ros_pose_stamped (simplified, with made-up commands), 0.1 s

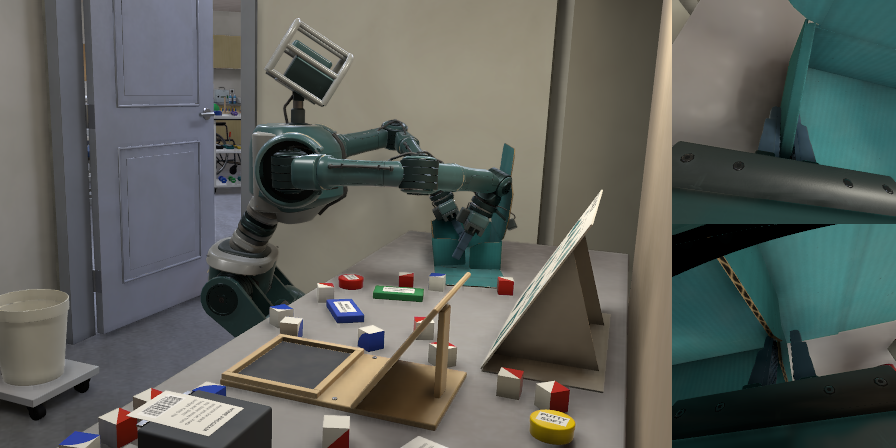R 465 -83 803, -42 0 -91, 0 -100 0, 16. L 501 169 795, 50 -1 -86, -2 -100 0, 10. Base. Camera 316 -1851 1218, -9 98 -19, 99 10 3
right_pose: {position: {x: 0.4646, y: -0.0835, z: 0.8029}, orientation: {x: -0.976, y: 0.001, z: 0.216, w: 0.001}}
right_gripper: {position: 0.0164}
left_pose: {position: {x: 0.5011, y: 0.1690, z: 0.7946}, orientation: {x: 0.965, y: -0.009, z: 0.261, w: 0.003}}
left_gripper: {position: 0.0096}
base: {forward: 0.0000, left: 0.0000, turn_left: 0.000}

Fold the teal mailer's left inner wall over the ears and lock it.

right_pose: {position: {x: 0.4880, y: -0.0874, z: 0.8533}, orientation: {x: -0.978, y: 0.001, z: 0.208, w: -0.001}}
left_pose: {position: {x: 0.5014, y: 0.1707, z: 0.7794}, orientation: {x: 0.966, y: -0.012, z: 0.257, w: 0.002}}
left_gripper: {position: 0.0084}
base: {forward: -0.0002, left: 0.0000, turn_left: 0.000}
